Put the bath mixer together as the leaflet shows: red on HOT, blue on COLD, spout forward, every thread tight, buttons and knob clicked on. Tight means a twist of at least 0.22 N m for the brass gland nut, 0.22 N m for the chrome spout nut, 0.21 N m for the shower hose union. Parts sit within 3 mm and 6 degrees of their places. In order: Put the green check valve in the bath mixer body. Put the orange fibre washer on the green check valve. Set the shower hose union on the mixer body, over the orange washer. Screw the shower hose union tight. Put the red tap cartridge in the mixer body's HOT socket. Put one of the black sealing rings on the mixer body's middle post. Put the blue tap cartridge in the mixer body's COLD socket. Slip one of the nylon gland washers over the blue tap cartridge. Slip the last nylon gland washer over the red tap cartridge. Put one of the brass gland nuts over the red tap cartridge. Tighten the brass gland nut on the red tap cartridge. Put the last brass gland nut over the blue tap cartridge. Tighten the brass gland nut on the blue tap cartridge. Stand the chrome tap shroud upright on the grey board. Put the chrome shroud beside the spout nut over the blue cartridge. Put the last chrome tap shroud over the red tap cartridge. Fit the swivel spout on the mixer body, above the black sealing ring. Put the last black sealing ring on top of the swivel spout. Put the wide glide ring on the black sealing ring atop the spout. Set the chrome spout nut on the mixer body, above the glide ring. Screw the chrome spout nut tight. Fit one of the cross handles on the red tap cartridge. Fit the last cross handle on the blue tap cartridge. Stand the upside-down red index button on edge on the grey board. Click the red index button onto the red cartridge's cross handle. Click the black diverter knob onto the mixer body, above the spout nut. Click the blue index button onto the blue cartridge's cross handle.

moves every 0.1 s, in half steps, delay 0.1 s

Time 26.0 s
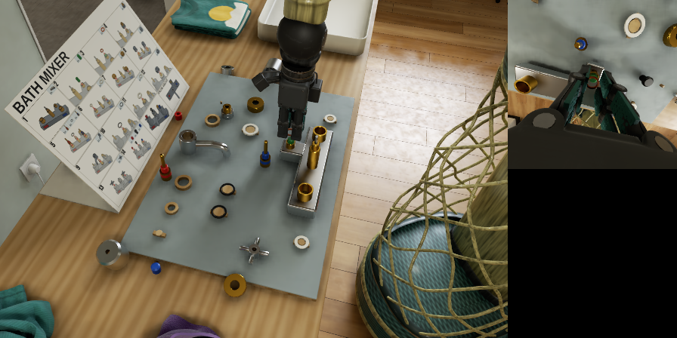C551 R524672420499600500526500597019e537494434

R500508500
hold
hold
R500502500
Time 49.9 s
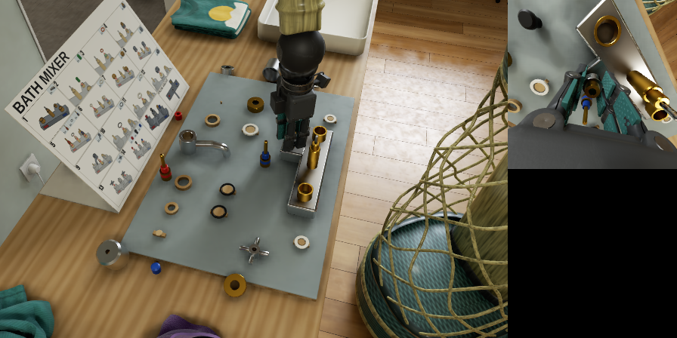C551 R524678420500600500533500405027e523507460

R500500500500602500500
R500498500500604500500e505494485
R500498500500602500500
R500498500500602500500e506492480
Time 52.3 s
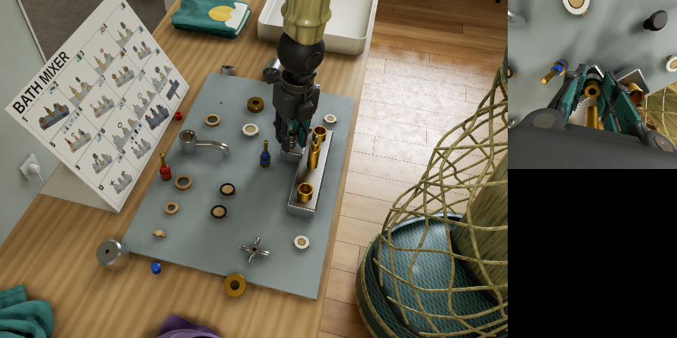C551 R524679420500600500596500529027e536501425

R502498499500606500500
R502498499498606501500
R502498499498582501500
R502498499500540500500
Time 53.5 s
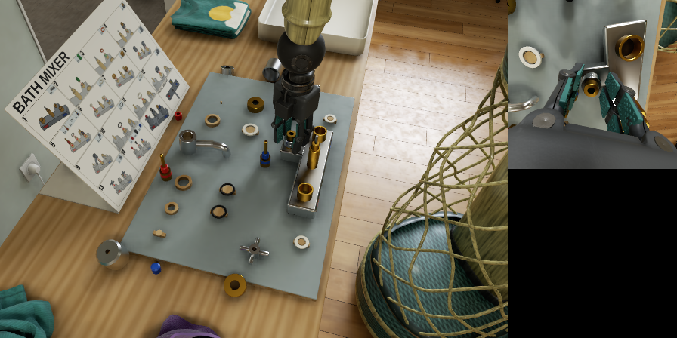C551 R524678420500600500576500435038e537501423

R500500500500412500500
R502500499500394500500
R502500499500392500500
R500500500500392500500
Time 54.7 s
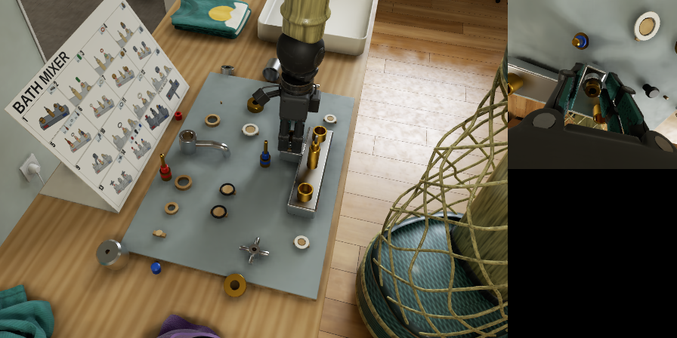C551 R524678420500600500505500600038e535501427

R500500500500394500500e494500516
R500500500500392500500
R500500500501392502500e489502528
R500500500501394502500e486504537
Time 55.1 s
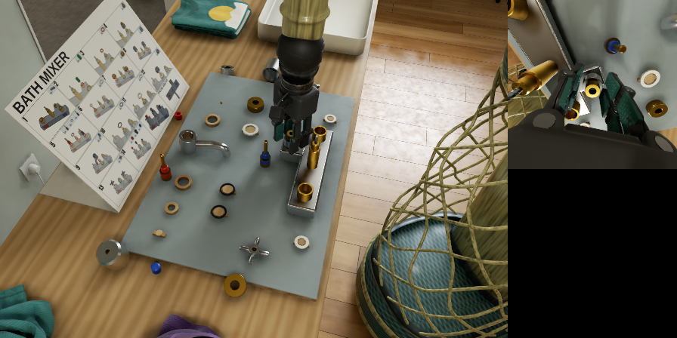C551 R524678420500600499429500571038e533501431

R502500499500388500500e479506556
R501500502502390499500
R501500502502394499500
R500500500500396500500
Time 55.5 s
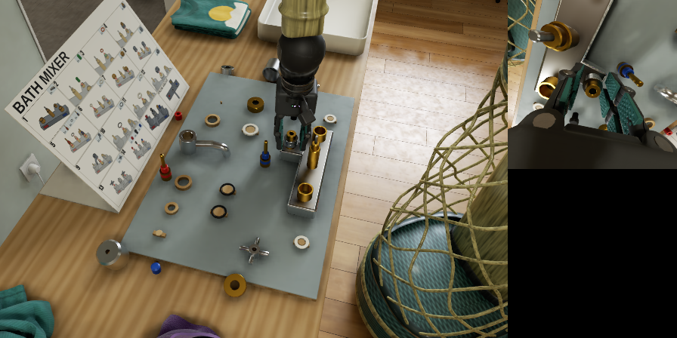C551 R524678420500600500400500495038e529503443

R499498498500396500500
R501498497500398500500e488510541
R500500500500400500500
R501500502500402500500e492506529
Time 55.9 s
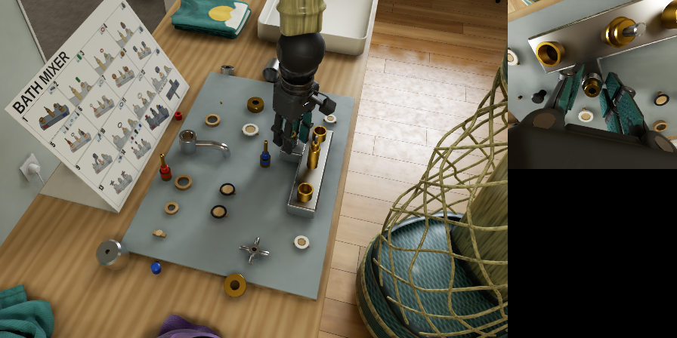C551 R524678420500600500433500426038e525505454

R500500500500400500500
R500500500500402500500e494508520
R502500499500402500500
R502500499500414500500e497504514
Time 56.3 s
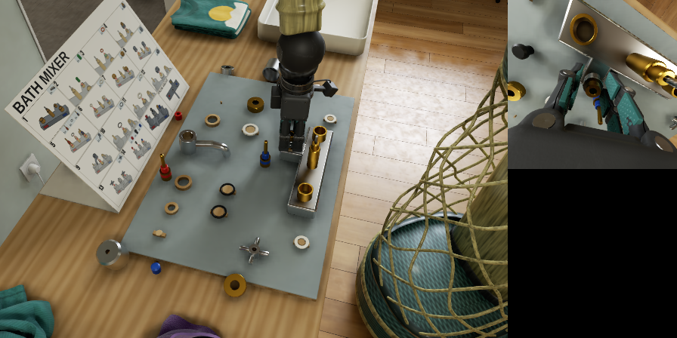C551 R524678420500600500502500400038e524507459

R500500500500442500500
R500498500500470500462
R499498498500486500500
hold
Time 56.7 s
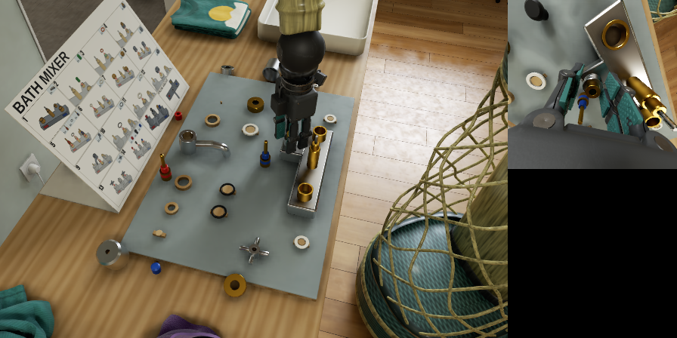C551 R524678420500600500547500412037e523507461

hold
hold
hold
R500500500500542500500
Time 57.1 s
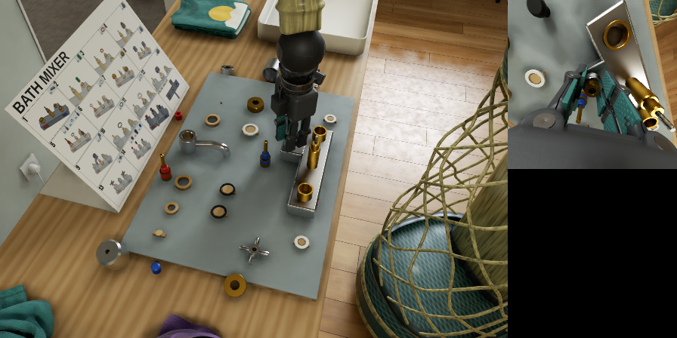C551 R524678420500600500549500413027e523507461

R500500500500584500500e502498492
R500500500500598500500
R500500500500600500500e503496486
R500500500500600500500
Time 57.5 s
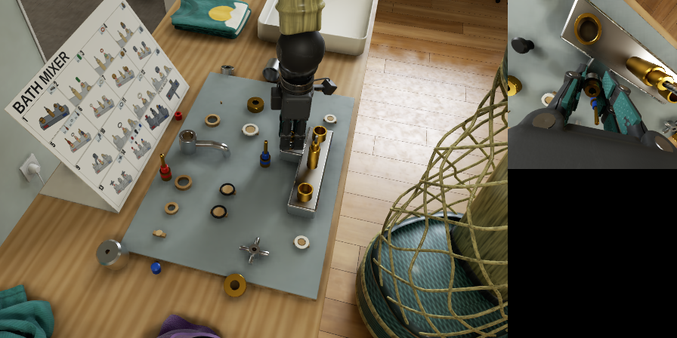C551 R524678420500600500491500400027e524507459

R500500500500598500500e505494478
R500500500500600500500
R500500500500600500500e508492471
R500500500500602500500
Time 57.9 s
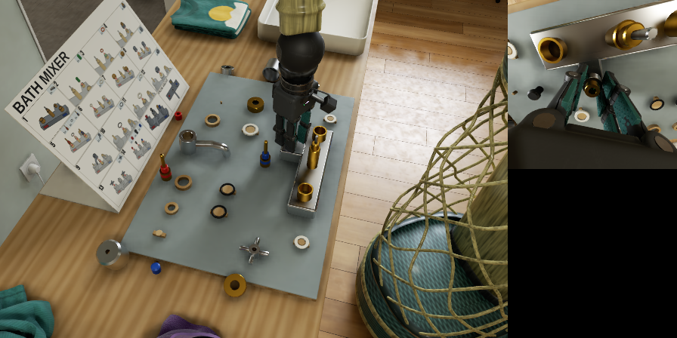C551 R524678420500600499425500434027e525505455

R500500500500602500500e514490455
R500500500503604501500
R500500500502604499500e521488437
R500500500500604500500e522490434
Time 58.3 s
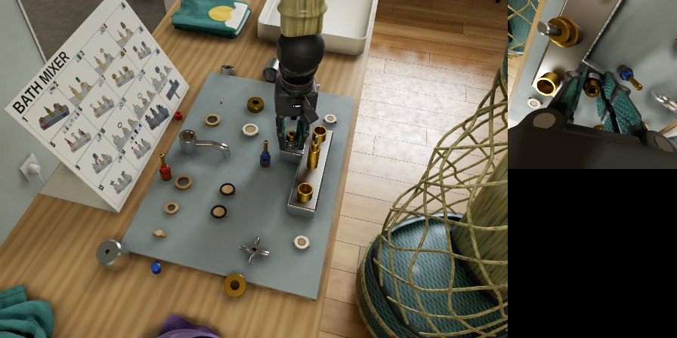C551 R524678420500600500400500506027e528503445

R500500500501604502500
R500500500501604502500
R500500500500604500500
R500498500500604500500
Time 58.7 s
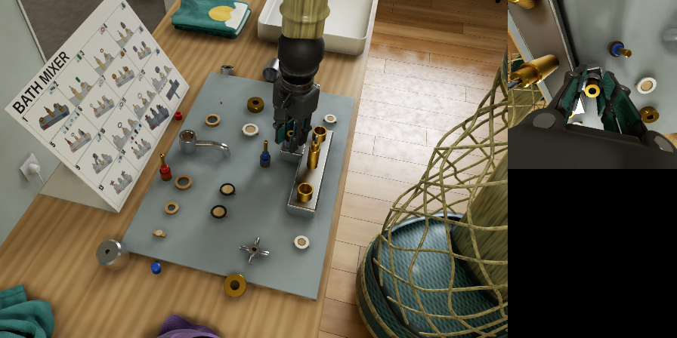C551 R524678420500600499435500576027e533501432

R500498500500604500500
R500498500500604500500
R500498500500602500500
R500498500500602500500
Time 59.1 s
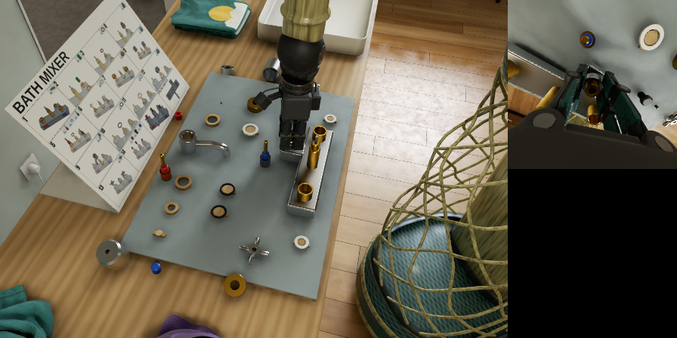C551 R524679420500600500509500600026e535501428

R500498500500604500500
R500498500500604500500
R500498500500604500500
R500498500500596500500
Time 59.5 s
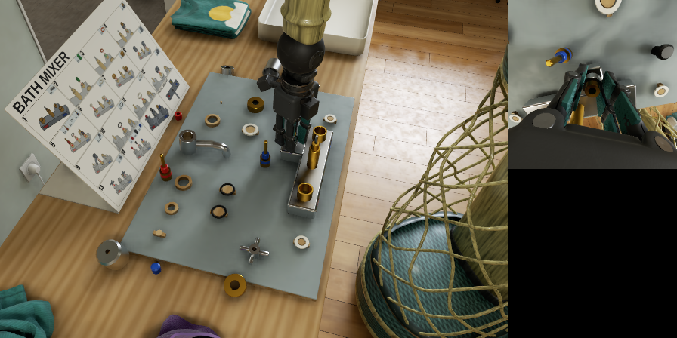C551 R524679420500600500577500563026e535501426

R500498500500582500500
R500498500500566500500
R500498500500552500500
R500500500500488500500
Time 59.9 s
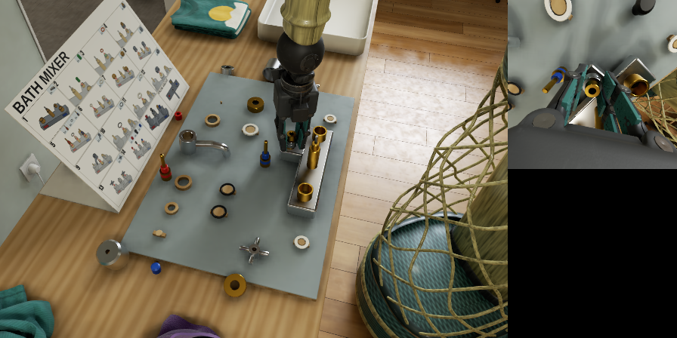C551 R524679420500600500599500511027e536501424

hold
hold
hold
hold
R500500500500498500511
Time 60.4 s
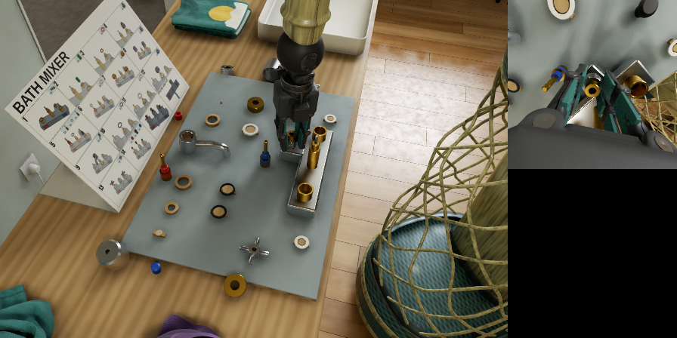C551 R524679420500600500598500520027e536501425

hold
hold
hold
hold
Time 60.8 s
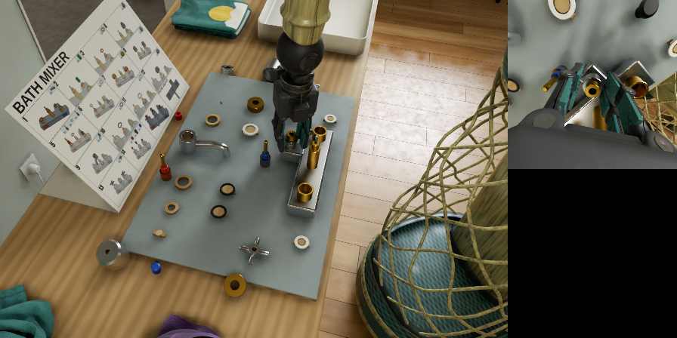C551 R524679420500600500598500521038e536501425

hold
R502488499
R502476499
R500464500
R497458499500498500494
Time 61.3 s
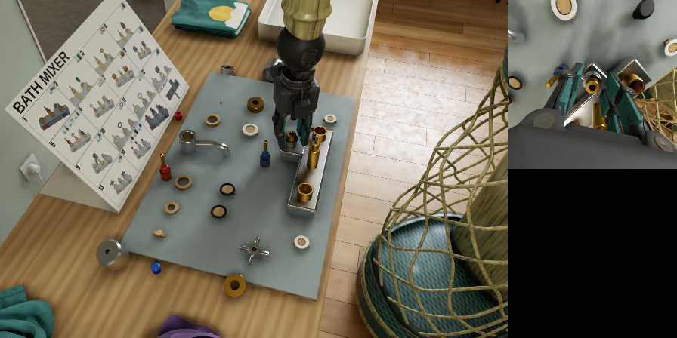C551 R524675420500600500598500521038e537499425

R474454493500492500500
R449456487500482500500
R437466486500474500500
R434480485500468500500
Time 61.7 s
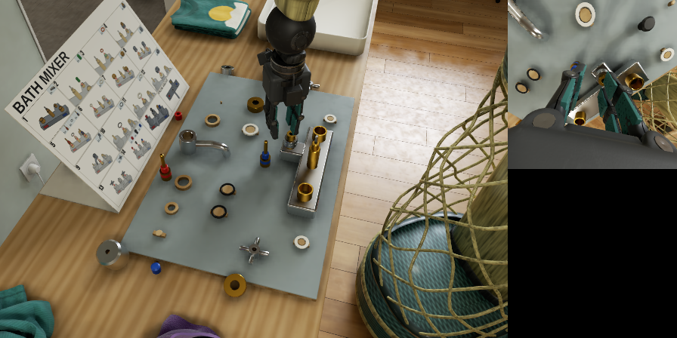C551 R517666418500600500595500531032e542491428

R428488484500464500500
R424494482500462500500e478516528
R423498480500462500500e473522532
R420500482500462500500e470526531
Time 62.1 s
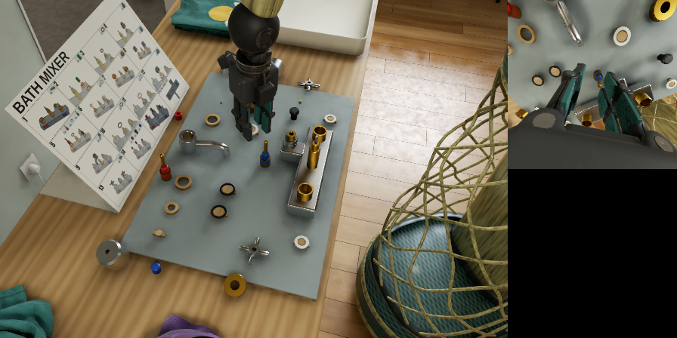C551 R501663414500600500583500555032e539492433

R417498481501462502500e470528531
R417500481501464502500e470532531
R419500480498464501500e469536529
R420500482498462501500e469538529
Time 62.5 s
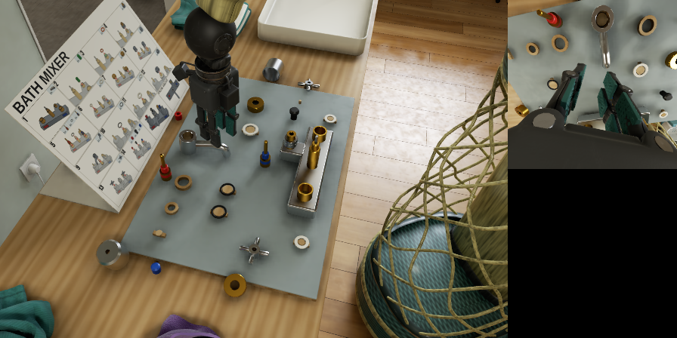C551 R483663410500600501564499577032e532499440

R422500481498462501500e470540528
R427502482498464501500e472542530
R433504483501464502500e474542526
R439504486501466502500e477540519
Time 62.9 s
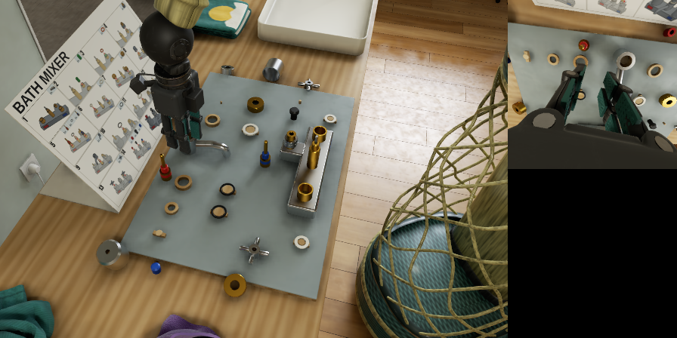C551 R466664406500600500540500592032e525508447

R448510485498476501500
R455512488498488501500
R474508493
R493502497501498502500
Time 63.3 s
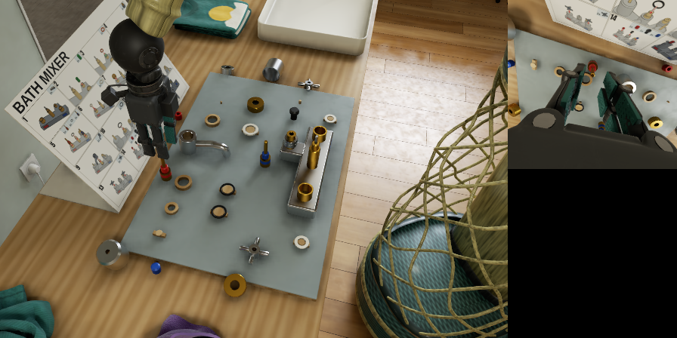C551 R455666404501600500525500597032e520517450

R502498499
hold
R500502500
R500516500
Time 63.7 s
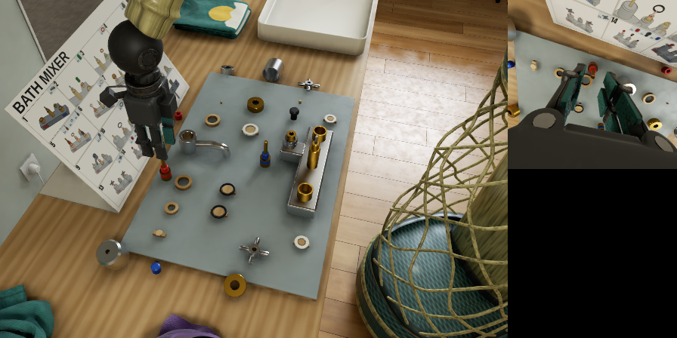C551 R455666403500600500525500597032e520518449

R503532501
R503548501
R501556502
R500550500
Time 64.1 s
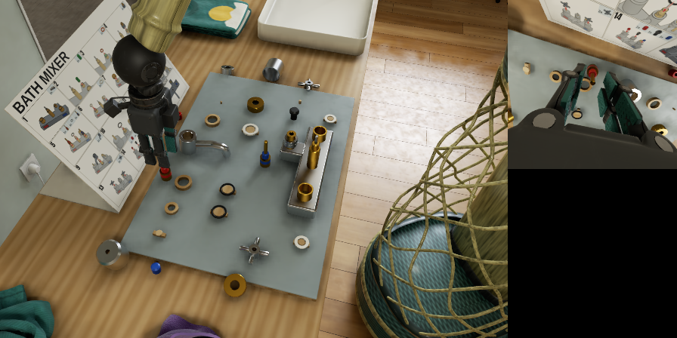C551 R455674404500600500525500597032e518523447

R502542499
R502530499
R502522499
R500510500
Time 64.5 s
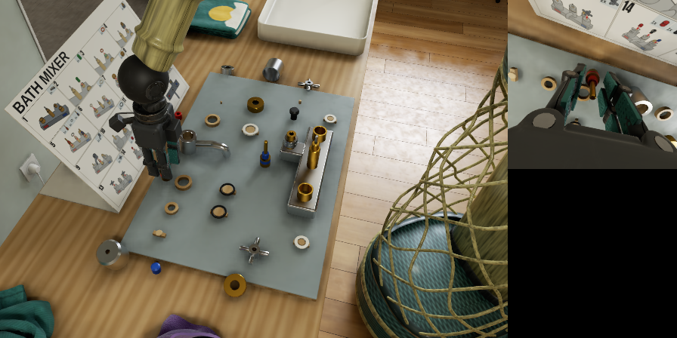C551 R455683404500600500525500597032e516530446

hold
hold
R502500499500500500468
hold
hold
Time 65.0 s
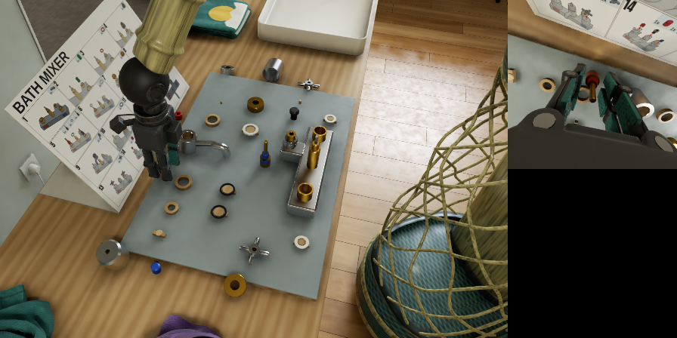C551 R455683404500600500525500597032e516531445

hold
hold
hold
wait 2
R500492500
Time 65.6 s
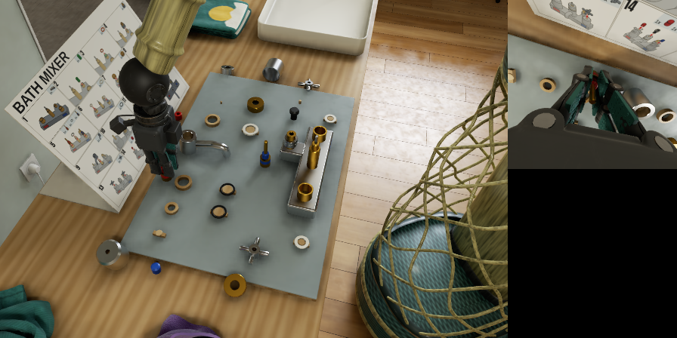C551 R455684404500600500525500597011e516531445

R500482500
R503468501e505476516
R511458498e509466514
R530446491
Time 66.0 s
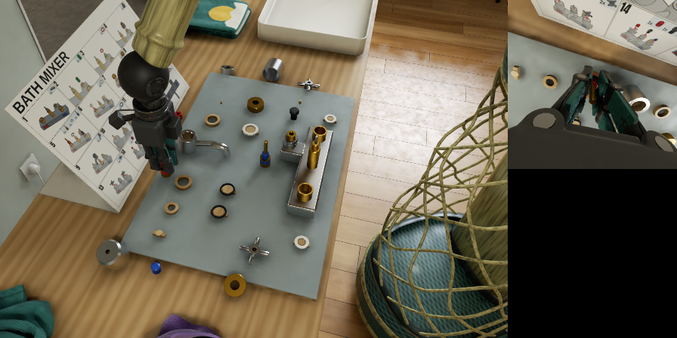C551 R455679404500600500525500597011e516528447

R554442485
R577454480
R591474476
R595488475499502498500
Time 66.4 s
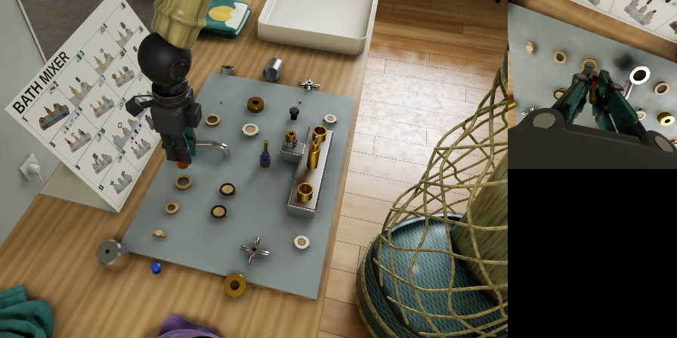C551 R469669400499600500525500597011e522515445

R595492475
R597494477
R598494476
R598494476e536468456
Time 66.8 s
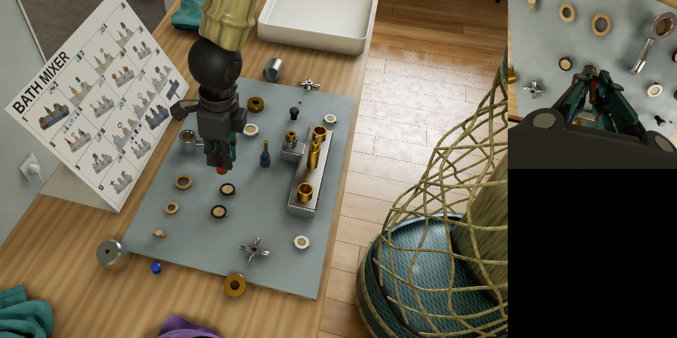C551 R490667395499600499526501597011e530504435

R595494475e538470455
R598496476e539472449
R597494474e542474447
R595498475e544478446
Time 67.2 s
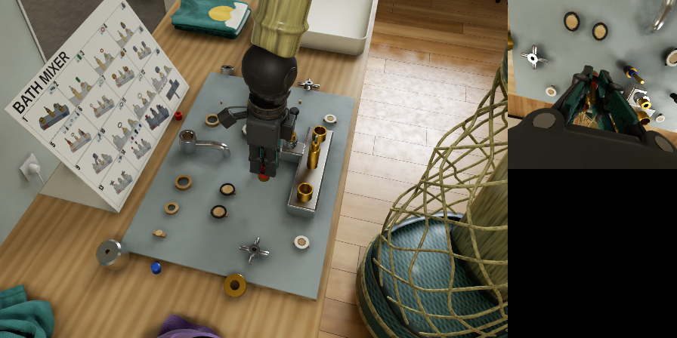C551 R511666390500600499526501597011e539497424

R588502478e541484448
R568506483
R545510488
R523508495
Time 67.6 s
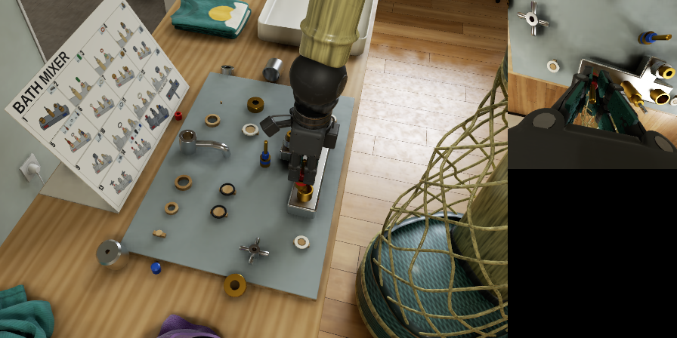C551 R528667386499600500526500597011e548493412

hold
R500498500
hold
hold
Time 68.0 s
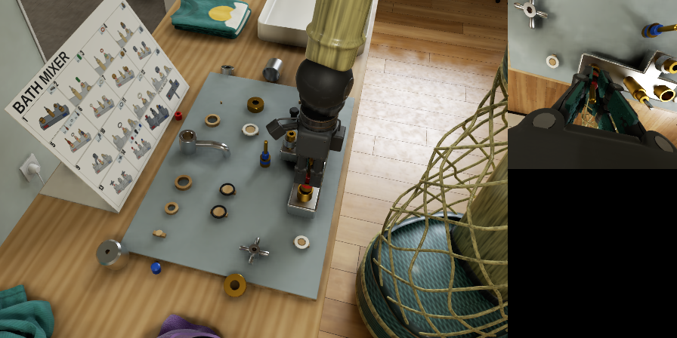C551 R530668386500600499526500597011e549494410

R498500501
R497502502502500499500
R498506501
R500508500
R500508500
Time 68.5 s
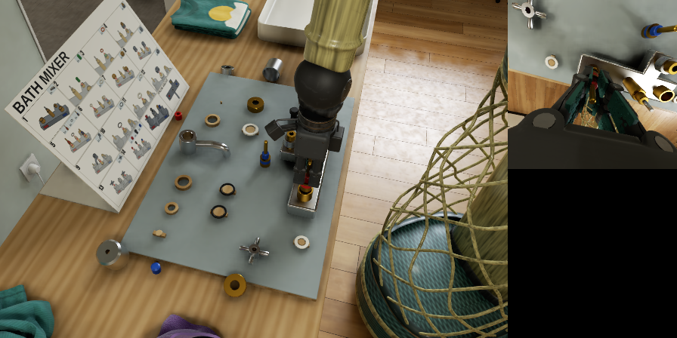C551 R529668386501600500526500597011e548495410

R500508500
R502510499
R503510501
R501510502
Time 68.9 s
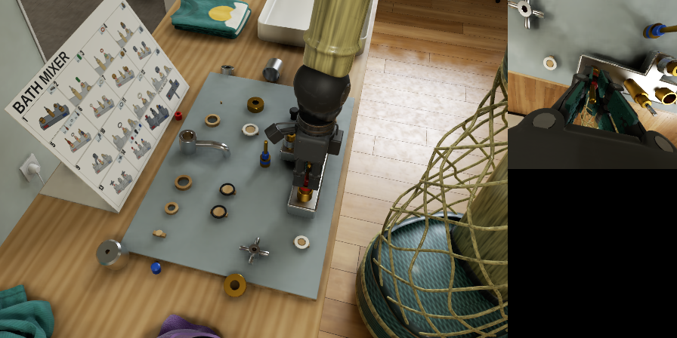C551 R529671386501600500526500597011e548497409

R500508500
R500508500
R500508500
R502510499
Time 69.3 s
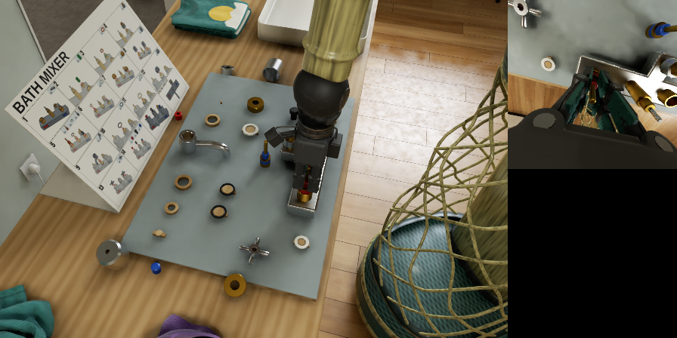C551 R529673386501600500526500597011e547498408

R502510499
R500508500
R500508500
R500510500
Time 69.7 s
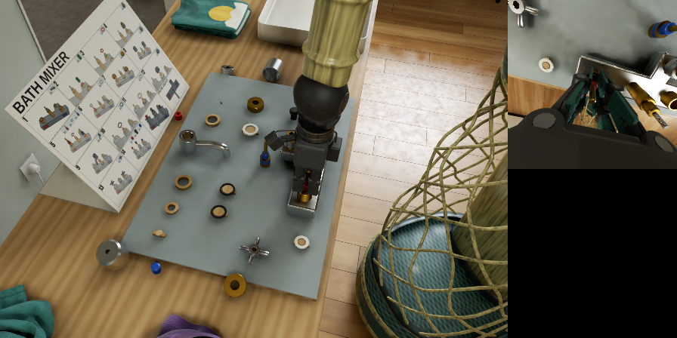C551 R530675386501600500526500597011e547500407

R500512500
R500500500
hold
hold
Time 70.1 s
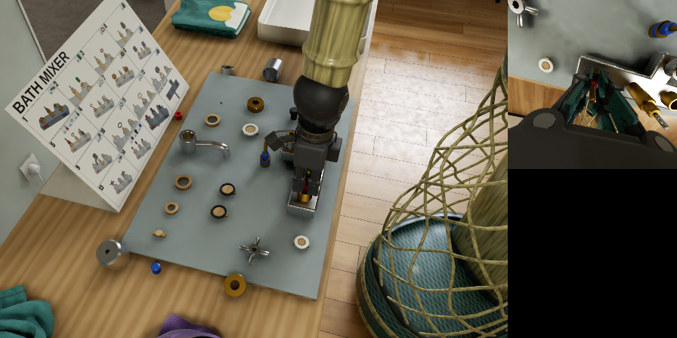C551 R530675386500600500526500597011e546500407

hold
hold
hold
R500500500500500500513
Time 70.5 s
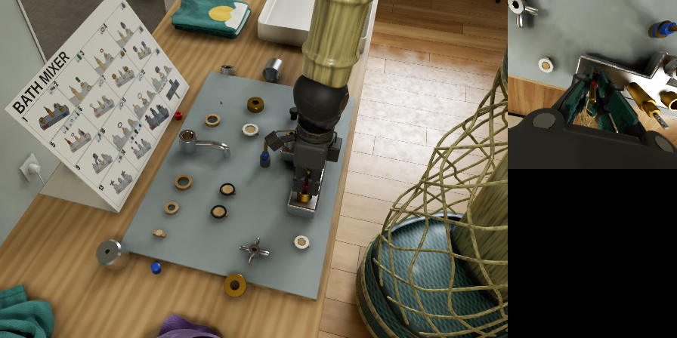C551 R530675386500600500526500597011e546500407

hold
hold
hold
hold
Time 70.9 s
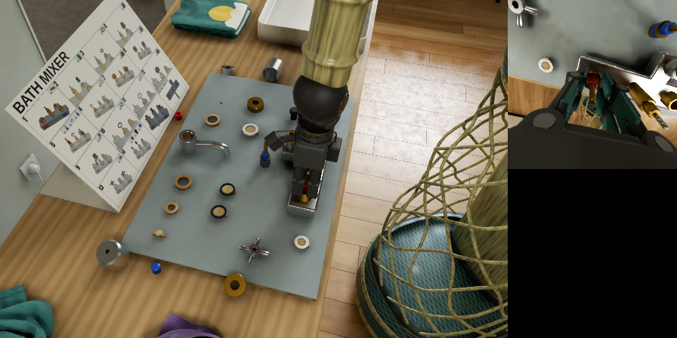C551 R530675386501600500526500597024e546500407

hold
R500490500
R500478500
R502466499
R502458499
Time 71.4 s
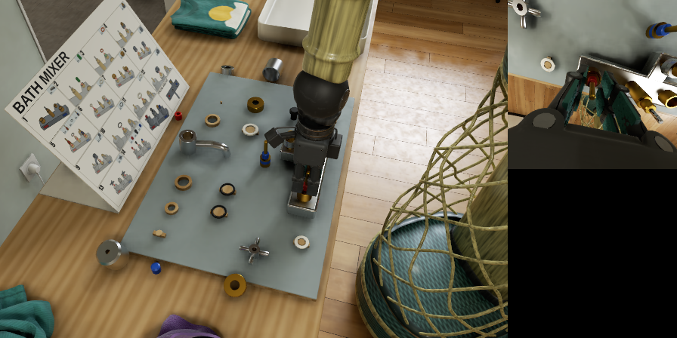C551 R529672386500600500526500597024e547498408

R501452502
R497446502499500498525
R481440503
R458440508500500500500
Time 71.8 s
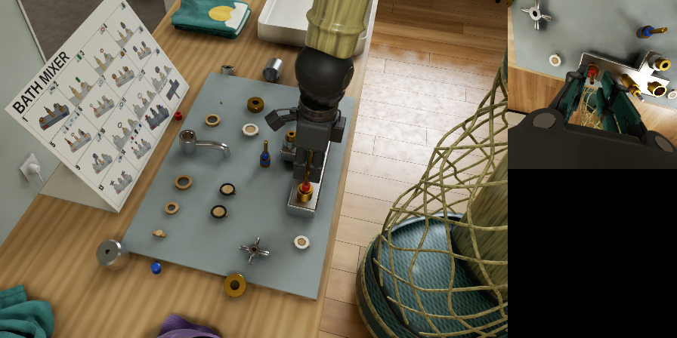C551 R529661386501600500526500597029e551490413

R433458514
R415484518
R409520520e447538543
R412550518e439558527
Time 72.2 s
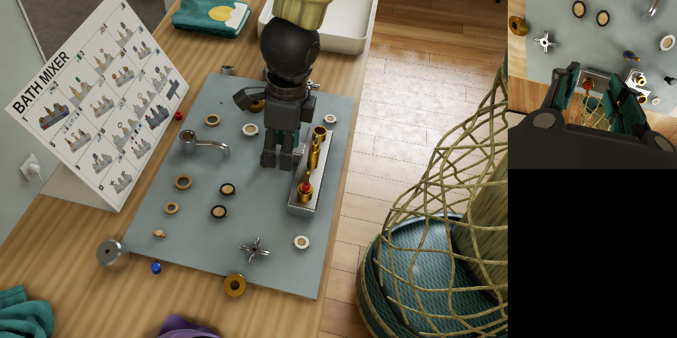C551 R513654389501600500526500597049e547486425

R424568515e443570510
R435576513499500503500e446576501
R444582512e450580496
R450582510e458578493
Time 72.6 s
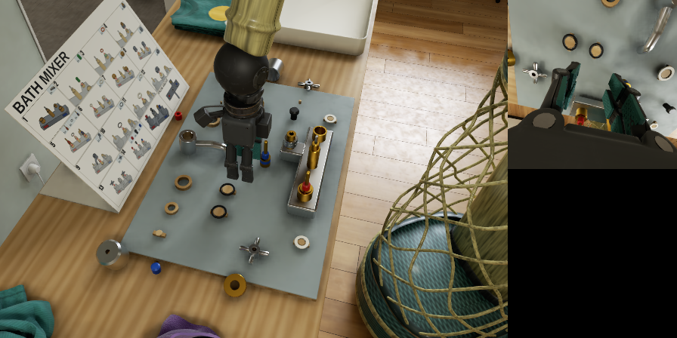C551 R497669392501600500526500597049e534501430

R462568507e470564493
R474548504e479546497
R488522500e491522496
Re500506496
